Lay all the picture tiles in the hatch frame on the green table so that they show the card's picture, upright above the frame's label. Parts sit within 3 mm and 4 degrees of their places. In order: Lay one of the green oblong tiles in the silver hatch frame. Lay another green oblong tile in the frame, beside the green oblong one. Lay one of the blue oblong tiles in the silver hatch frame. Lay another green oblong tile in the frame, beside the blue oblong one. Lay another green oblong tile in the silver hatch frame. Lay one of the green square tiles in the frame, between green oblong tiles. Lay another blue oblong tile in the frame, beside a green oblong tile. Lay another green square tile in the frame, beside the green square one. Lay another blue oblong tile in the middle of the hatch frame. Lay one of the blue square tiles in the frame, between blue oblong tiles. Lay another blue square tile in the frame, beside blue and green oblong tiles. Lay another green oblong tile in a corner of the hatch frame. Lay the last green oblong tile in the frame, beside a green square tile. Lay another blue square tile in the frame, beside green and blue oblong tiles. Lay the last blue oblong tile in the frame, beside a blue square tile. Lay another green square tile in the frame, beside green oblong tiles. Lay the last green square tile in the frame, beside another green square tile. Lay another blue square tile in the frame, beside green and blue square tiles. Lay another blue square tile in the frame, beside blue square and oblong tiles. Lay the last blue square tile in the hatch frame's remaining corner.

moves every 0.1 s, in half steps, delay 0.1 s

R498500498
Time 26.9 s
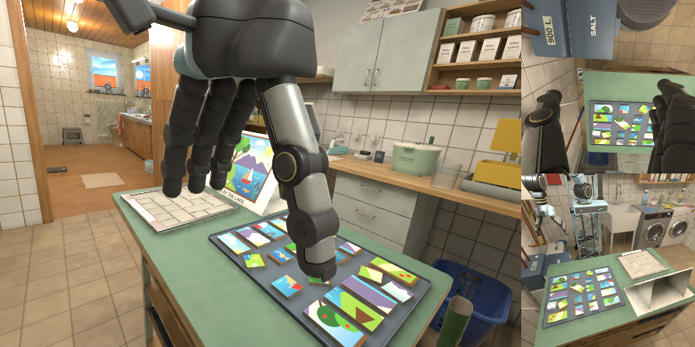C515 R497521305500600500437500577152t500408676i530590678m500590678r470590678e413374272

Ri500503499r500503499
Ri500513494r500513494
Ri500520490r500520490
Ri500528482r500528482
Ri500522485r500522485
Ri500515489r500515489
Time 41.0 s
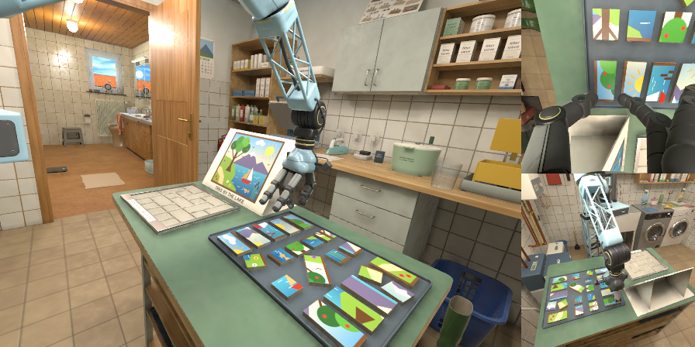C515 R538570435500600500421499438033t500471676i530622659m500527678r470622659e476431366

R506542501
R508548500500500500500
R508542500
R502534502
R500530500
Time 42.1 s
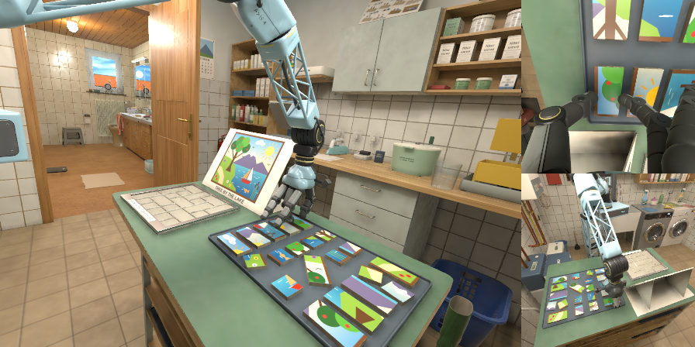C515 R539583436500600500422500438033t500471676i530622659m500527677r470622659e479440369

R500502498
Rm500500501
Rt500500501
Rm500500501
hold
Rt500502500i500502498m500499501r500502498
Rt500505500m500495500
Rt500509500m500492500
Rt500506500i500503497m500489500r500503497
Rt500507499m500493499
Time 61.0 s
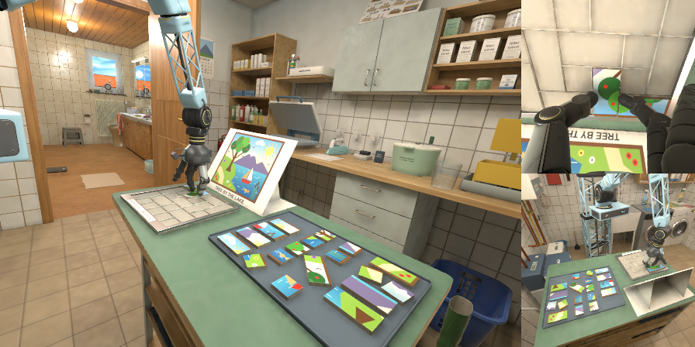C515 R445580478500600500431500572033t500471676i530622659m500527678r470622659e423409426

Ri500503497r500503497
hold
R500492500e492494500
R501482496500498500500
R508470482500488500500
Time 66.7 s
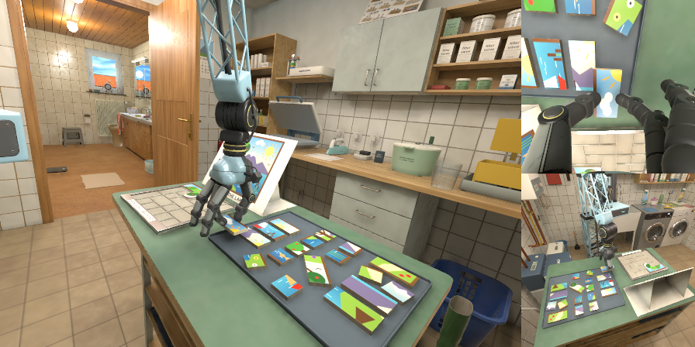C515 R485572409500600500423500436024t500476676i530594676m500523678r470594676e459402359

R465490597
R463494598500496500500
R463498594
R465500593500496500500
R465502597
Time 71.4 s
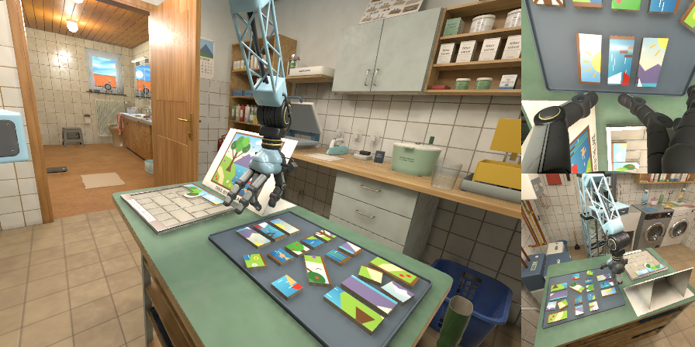C515 R514571428499600500422500437033t500471676i530624657m500527678r470624657e470418361

R555524490
R532516497
R515508501
hold
hold
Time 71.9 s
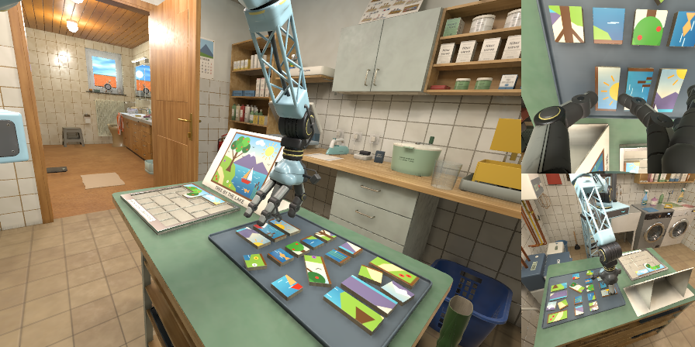C515 R528577425500600500421500438033t500471676i530624657m500527678r470624657e475427359

hold
hold
R500512500
R498524500
R498526500
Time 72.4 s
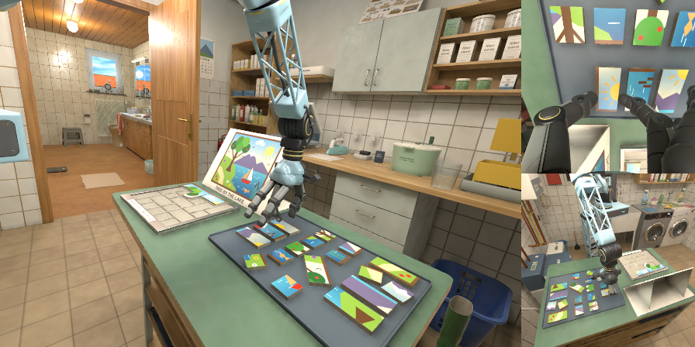C515 R528578425500600500421500438033t500471676i530624657m500527678r470624657e476428360

R500520500
R500512498
R500508498
hold
hold
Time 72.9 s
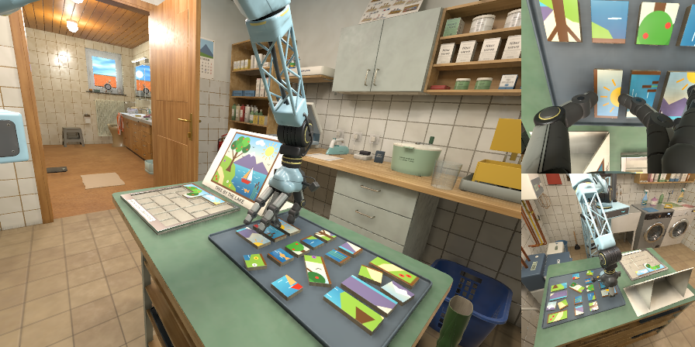C515 R528582425500600500421500438033t500471676i530624657m500527678r470624657e477430361

Rt500501500m500499500
Rt500504500m500495500
Rt500508500m500492500
Rt500511500m500501500
Rt500502500i500500501m500496499r500500501
Rt500504498i500497503m500490497r500497503
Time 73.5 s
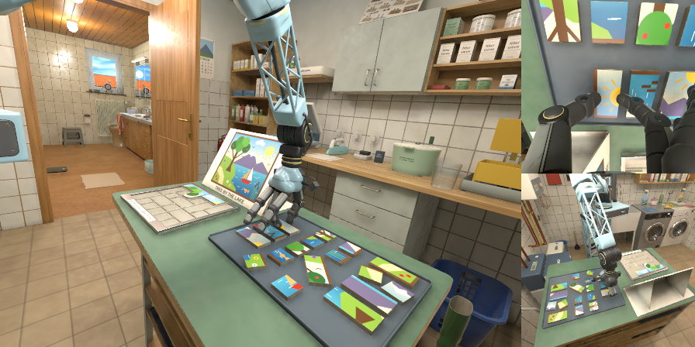C515 R528582425500600500421500438025t500477676i530625657m500525678r470625657e477430361

Rt500505498i500493506m500485496r500493506
Rt500506498i500493506r500493506
Ri500492506r500492506
Ri500492506r500492506
Ri500492506r500492506
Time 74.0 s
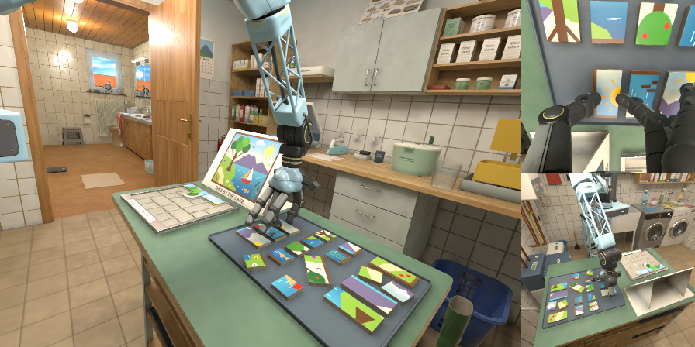C515 R527582424500600500421500438024t500476676i530615665m500523678r470615665e477430361

Ri500492505r500492505
Ri500492505r500492505
R500502502i500492505r500492505
R500496502i500492505r500492505
R500490502i500492505r500492505
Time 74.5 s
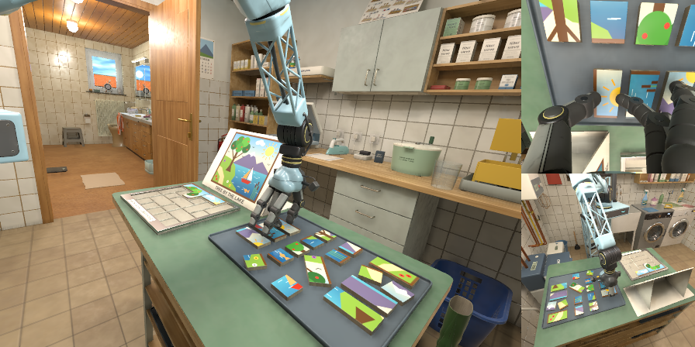C515 R527582425500600500421500438024t500476676i530603672m500523678r470603672e477430361

R500480500
R498472498500502500500
R484470493500512500500i500499500r500499500
R467474491500526500500
R444474496500540500500
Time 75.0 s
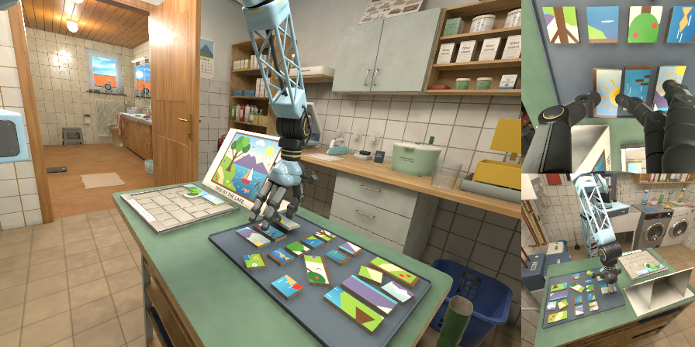C515 R524576423500600500416500446024t500475676i530597676m500522678r470597676e473423360

R424474506500552500500i500499500r500498500
R411480515500558500500i500498501
R405486526500562502500
R407492534498562502500
R408494540498562502500
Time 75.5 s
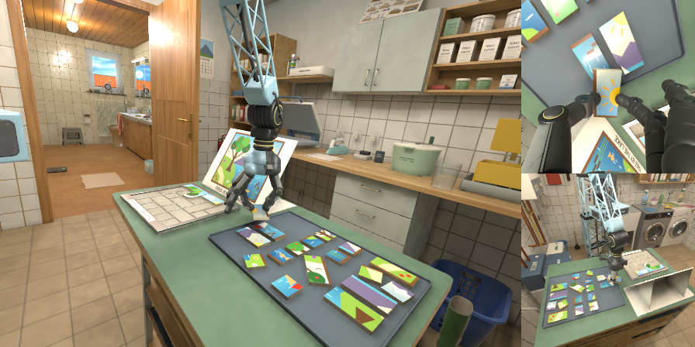C515 R501571428500600501400500498024t500475676i530596676m500522678r470595676e460408373

R409498544498562500500
R414504547500562500500e440476584
R417510554500562500500
R424512557498562502500
R439514552498552502500
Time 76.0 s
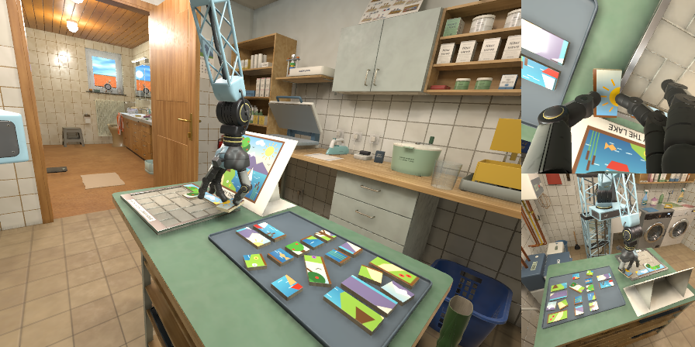C515 R478573442500600500416500554024t500475676i530596676m500522678r470595676e445403395

R458516544500540500500
R476514532500526500500
R486510521500516500500
hold
hold
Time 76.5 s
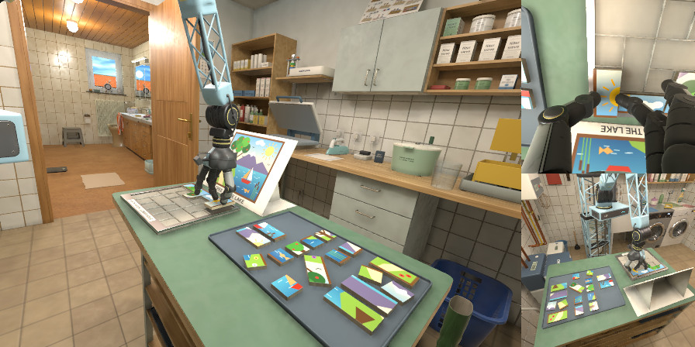C515 R472576449500600500431500572024t500475676i530596676m500522678r470595676e440405405

hold
R500506500
R500512502
R500514502
R500512500
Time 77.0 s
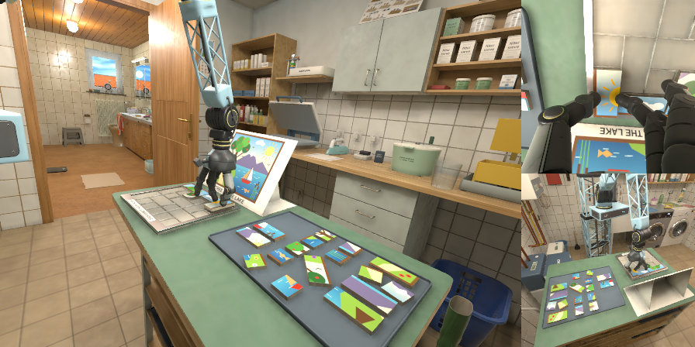C515 R472578450500600500430500572024t500475676i530596676m500522678r470595676e441406406

R500510498
R500508500i500499500
Rt500504498i500507496m500492497r500507497
Rt500499499i500520488m500499499r500520489
Rt500496500i500522486m500504500r500523486
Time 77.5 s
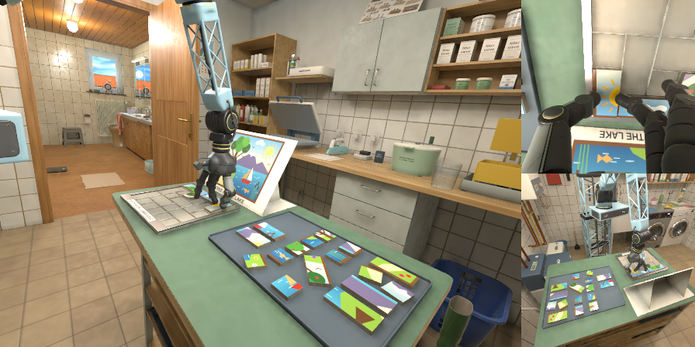C515 R472580450500600500430500572024t500475676i530602673m500522678r470602673e441407407

Rt500496500i500519487m500505500r500519487
Ri500513490m500506501r500513490
Rm500503500
Ri500505496m500501500
Rr500501499
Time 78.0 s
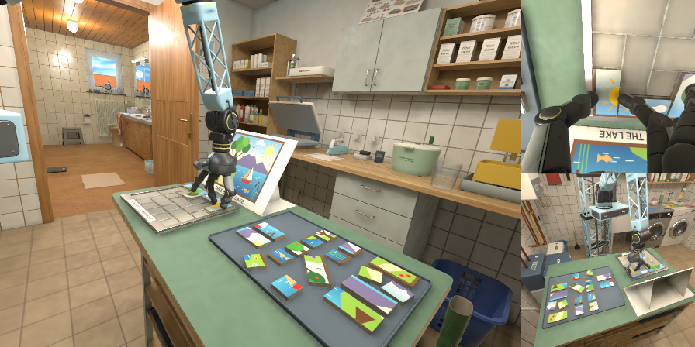C515 R472580450500600500430500572033t500471676i530623658m500527678r470624657e441407407

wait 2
R500492500
R503482495500502500500
R515470483500506500500
R531466465500510500500
R557466439500520500500
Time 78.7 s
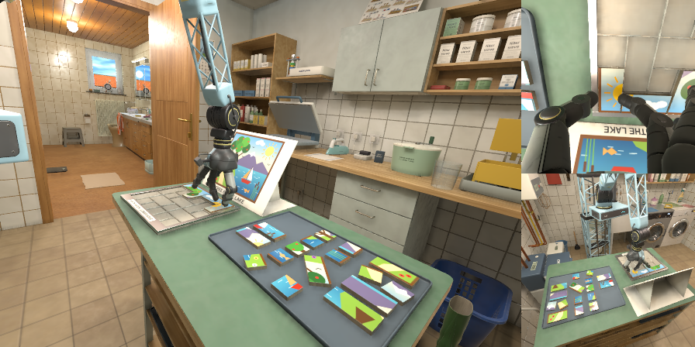C515 R475574446501600500433500575033t500471676i530625657m500527678r470624657e441403402

R574470417500532502500
R584478406500542502500
R586484404500548500500
R584492406498558500500
R584494406498566500500
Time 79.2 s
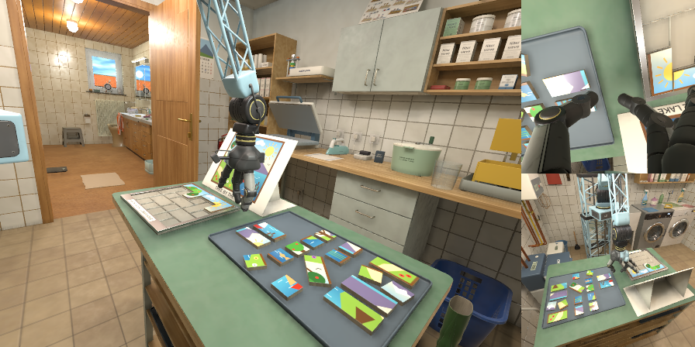C515 R497569422500600500469500595033t500471676i530625657m500527678r470624657e448401386

R585498408500572500500
R579500412500576498500
R574502417500578498500e521516492
R570504424500578500500
R565508429498578500500
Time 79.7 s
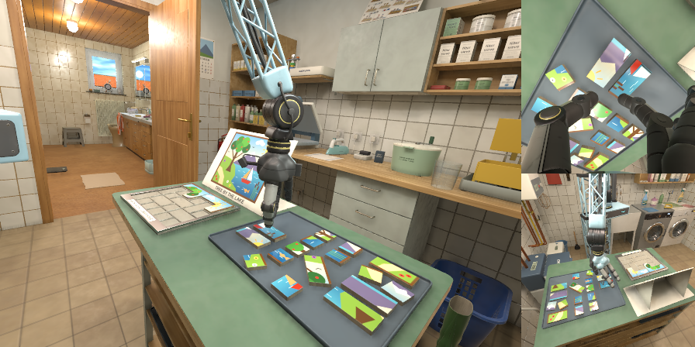C515 R518569399500600501539500592033t500471676i530625657m500527678r470624657e455404380

R561510432498576498500
R557510439500576498500
R553512440500578498500
R551514442498578500500
R548518447500576500500
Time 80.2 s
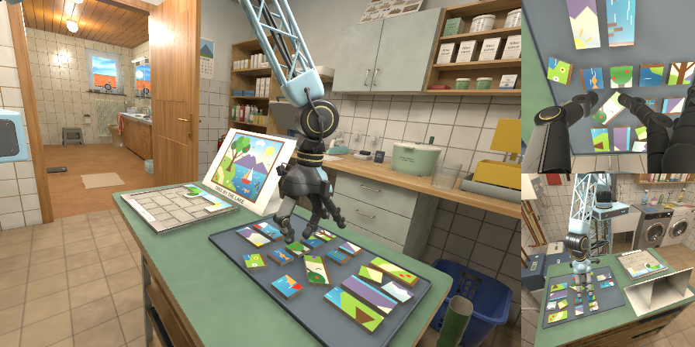C515 R532572383500600500588500548033t500471676i530625657m500527678r470624657e460411380

R541518454500568498500
R534518460500558498500
R521514475500542498500
R514510487500526498500
R507504492500512500500
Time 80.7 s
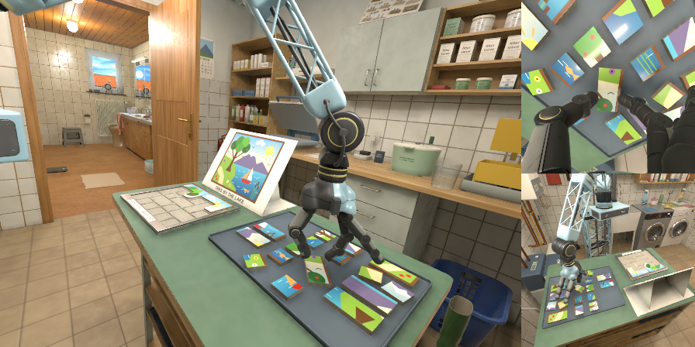C515 R542576373500600500600500494033t500471676i530625657m500527678r470624657e466420382

hold
R500500500
hold
hold
hold
R500510502
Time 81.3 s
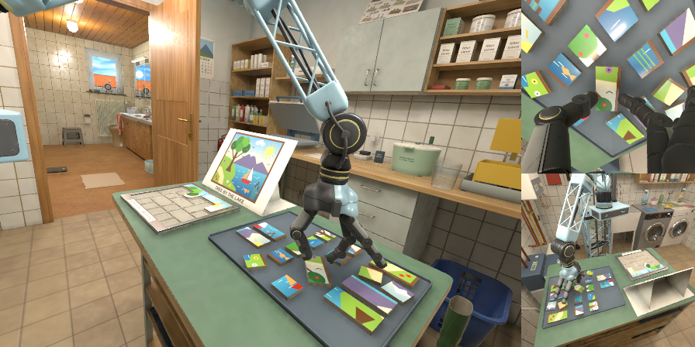C515 R542577372500600500600500493033t500471676i530625657m500527678r470624657e466421381

R500522502498498498500
R500526502
R500520502500500500500
R498512500
R500506498
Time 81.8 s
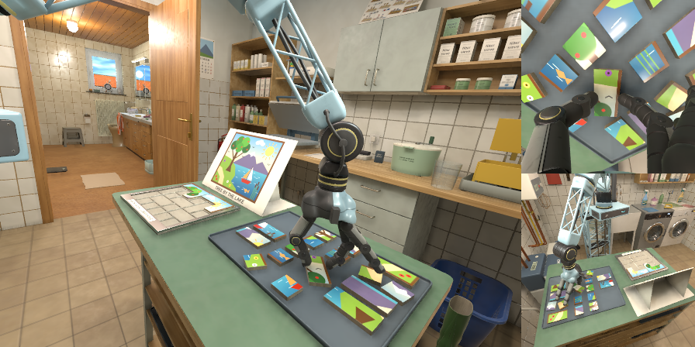C515 R542582373500600500600500493033t500471676i530625657m500527678r470624657e468424382

R500502500
hold
Rt500501500m500499500
Rt500505500m500495500
Rt500508500m500492500
Rt500511500m500489500
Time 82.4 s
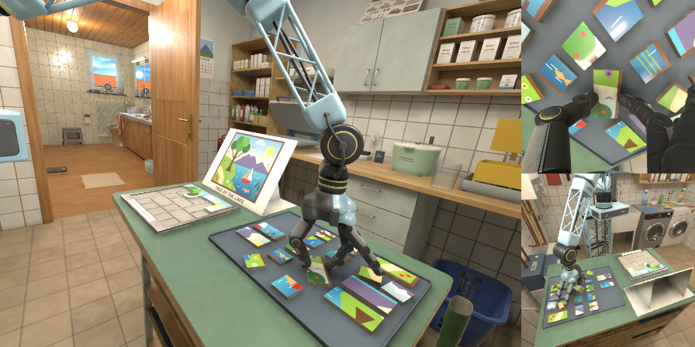C515 R542582373500600500600500493028t500474676i530625657m500525678r470624657e468424382

Rt500503499i500499501m500495498r500499501
Rt500505498i500494505m500491497r500494505
Rt500507497i500493506m500488495r500493506
Ri500492506r500492506
Ri500492506r500492506
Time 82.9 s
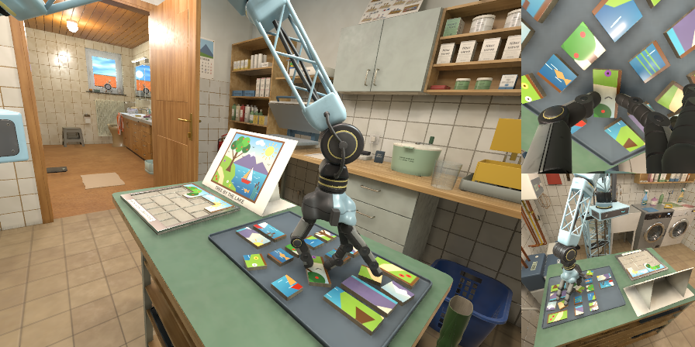C515 R542582373500600500600500493024t500476676i530618662m500523678r470618662e468424382

Ri500492506r500492506
Ri500492505r500492505
Ri500492505r500492505
R498498500i500492505r500492505
R498490500i500492505r500492505
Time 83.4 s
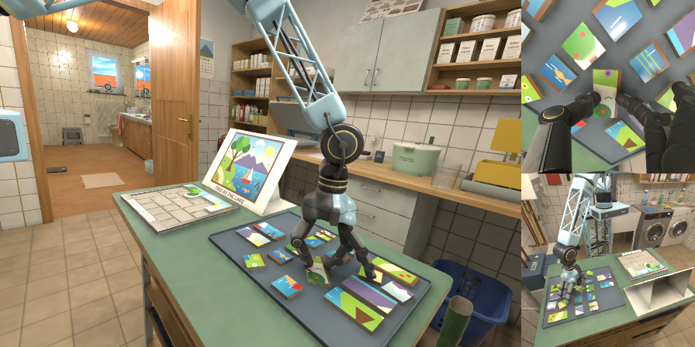C515 R542582373500600500600500493024t500476676i530607670m500523678r470606670e468424382

R500480500i500492505r500492505
R498472500500498500500i500492504r500493503
R480474504500492500500
R462480512500484500500
R443480529500474500500i500497501r500497501
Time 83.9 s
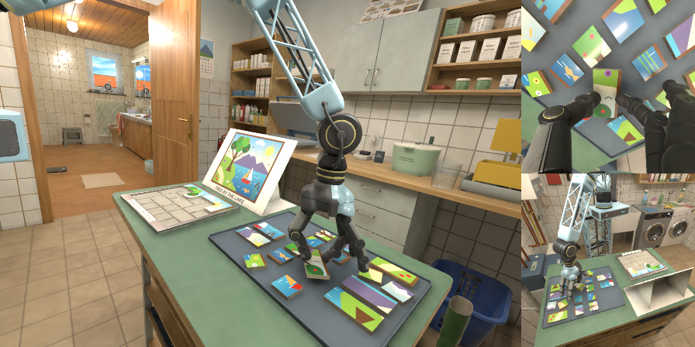C515 R538576374500600500600500500024t500476676i530597675m500523678r470597675e464418382

R427482542500466500500
R419484554500460500500
R416488559500458502500e458460523
R417490563500458502500e460466525
R418492564498458502500e462468522
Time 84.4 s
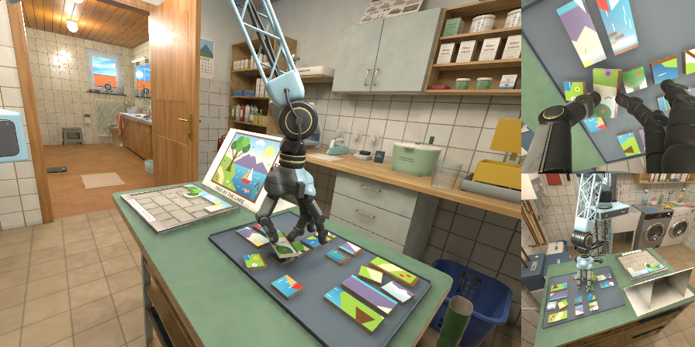C515 R519573386500600500595500532024t500476676i530595676m500523678r470595676e456408384

R420492566498458502500e464472522
R420494566500460502500e462474522
R420496568500460500500
R420496568500458500500
R421496570500458502500
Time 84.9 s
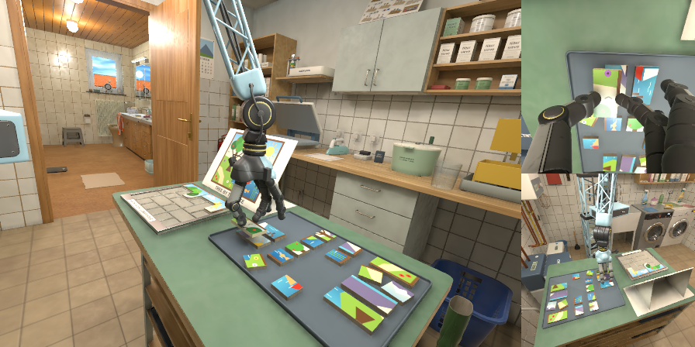C515 R497571404501600500576500566024t500476676i530595676m500523678r470595676e445400391

R422496568500458502500
R423498570500458502500
R423500570500460502500
R423500571500460500500
R425498571500458500500
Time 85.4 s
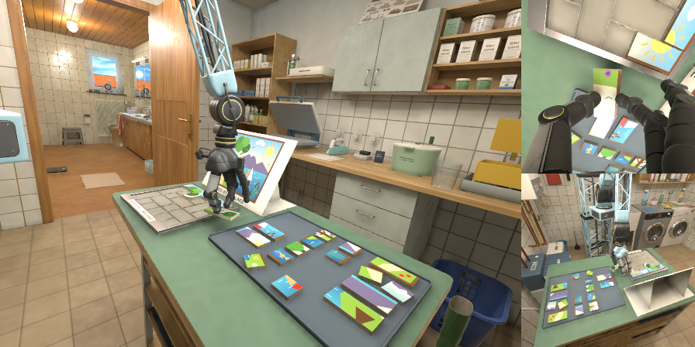C515 R474571425500600500541500591024t500476676i530595676m500523678r470595676e434396401

R425498571500458500500
R425500571500460502500
R426502573500460502500
R426502573500458500500
R426502575502458500500
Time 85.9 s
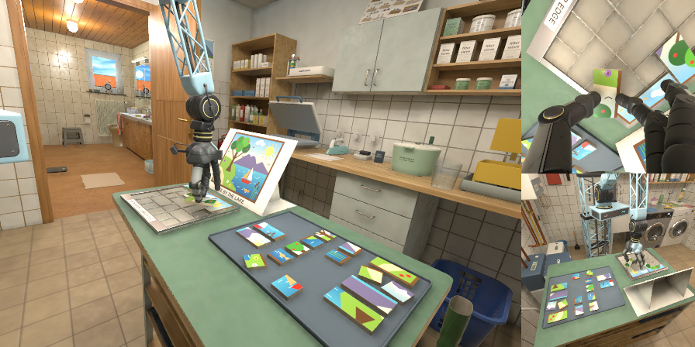C515 R454571445500600500503500600024t500476676i530595676m500523678r470595676e423396411

R428502575502458500500
R430504574500458500500
R428504577500458502500
R431506578500460502500
R434508575500460500500e460516543
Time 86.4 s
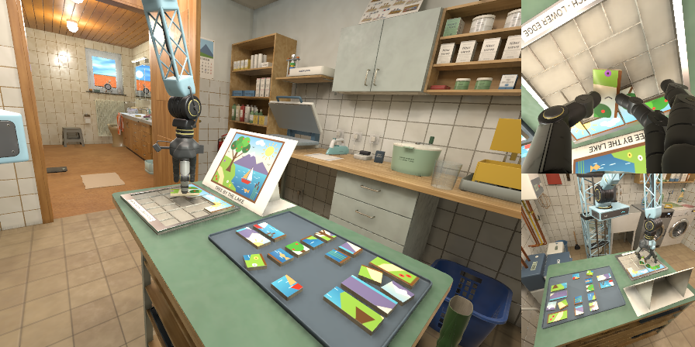C515 R435573465500600500464500593024t500476676i530595676m500523678r470595676e413398421

R433508580502458500500
R435508579502460500500
R451510566500466500500
R465510555500472500500
R475508538502482500500
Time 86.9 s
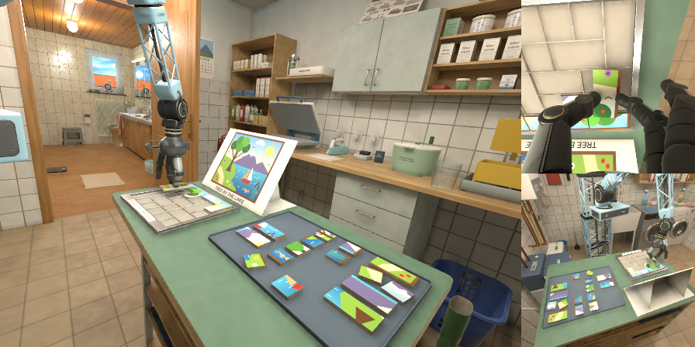C515 R420575483500600499436501577024t500476676i530595676m500523678r470595676e406403430

R486504521502490500500
R494500511
hold
hold
hold
R500506498500498500500
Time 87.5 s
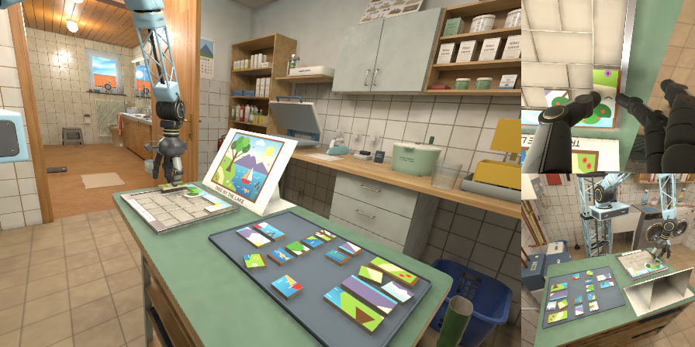C515 R418576487500600500431500573024t500476676i530595676m500523678r470595676e405405433

R498514498
R498518498
R500516500
R500510500
R500506500
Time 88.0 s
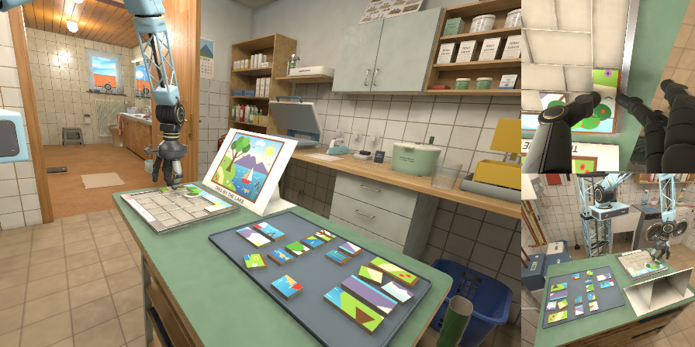C515 R417580487500600500431500572024t500476676i530595676m500523678r470595676e405408435

Rt500504498i500508496m500492497r500508496
Rt500499499i500517491m500499499r500520489
R502500500t500496500i500525484m500504500r500524486
Rt500495500i500517489m500505500r500520487
Ri500514490m500505501r500514489
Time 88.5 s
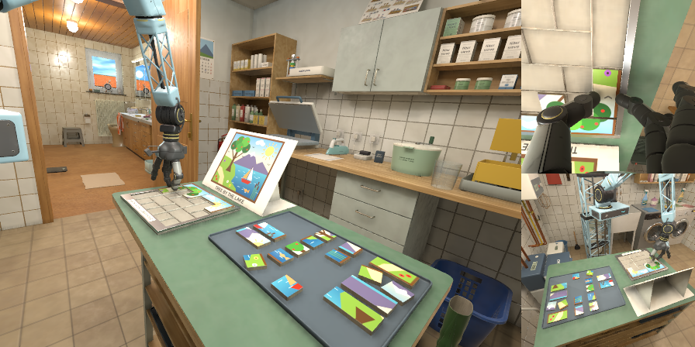C515 R417580487500600500431500572026t500474675i530613666m500524678r470615665e405408435

Rt500498500i500508494
Ri500506495r500504496
hold
hold
R500490500
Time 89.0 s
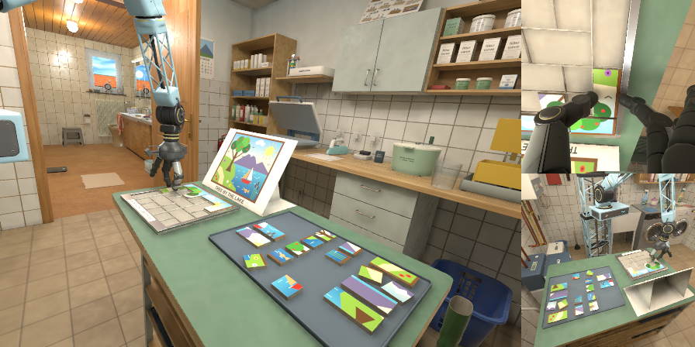C515 R417580487500600500431500572033t500471676i530624657m500527678r470624657e405408435

R503480497
R519472484
R540470465
R570470442500502502500
R591472426
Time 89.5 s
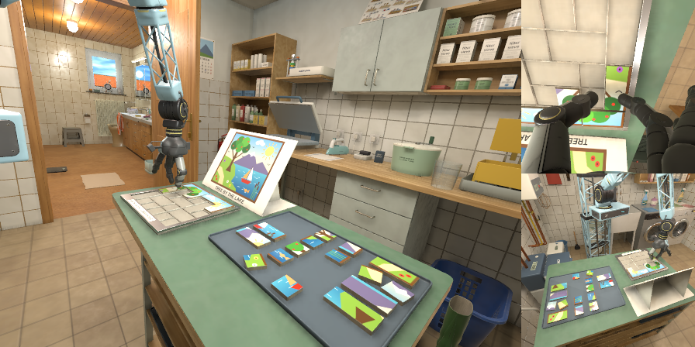C515 R426574480500600501431500572033t500471676i530625657m500527678r470625657e411402427

R601480417498502500500
R603484417498502500500
R601488417
R603490417500504500500
R603494417
